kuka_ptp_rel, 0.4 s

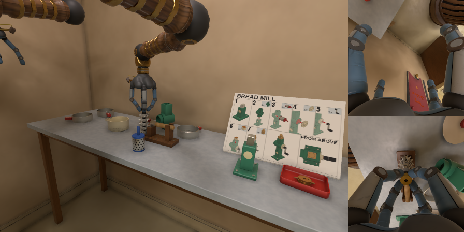R joints 11 84 -95 81 85 -84 111, 712 84 166, 0 0 -100, 75 -66 0, 23, tips 0 -21 180, 22 0 179, 0 22 179, -22 0 179. L joints 8 98 77 122 -104 -97 -41, 279 678 389, 0 0 -100, 0 -100 0, 195, tips 0 110 179, 110 0 179, 0 -110 179, -110 0 179. Torso joints 407. Camera 77 -555 365, 79 55 -26, 58 -82 3

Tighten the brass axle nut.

R: PTP_REL {A1 0.23, A2 -0.25, A3 0.34, A4 0.41, A5 -0.43, A6 -0.01, A7 37.44}
R: SET_thumb({thumb_x 0.0, thumb_y -12.7, thumb_z 5.8})
R: SET_index({index_x 15.6, index_y 0.0, index_z 7.7})
R: SET_middle({middle_x 1.2, middle_y 18.0, middle_z 9.0})
R: SET_ring({ring_x -15.6, ring_y 0.3, ring_z 7.9})
L: PTP_REL {A1 -0.02, A2 0.03, A3 -0.06, A4 -0.02, A5 -0.06, A6 -0.03, A7 0.02}
